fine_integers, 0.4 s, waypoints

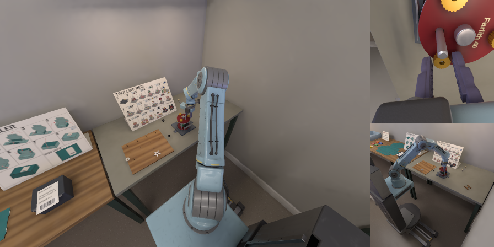R 527 -313 916, 0 -1 -100, 96 29 0, 25. Base. Camera 5 135 1511, 57 -44 -70, -61 -79 0
52745,-31268,91601,18730,25176,-75,2513,0,0,0

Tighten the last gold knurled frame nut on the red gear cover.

52953,-31484,91611,15474,27287,-61,2457,5,-45,-1
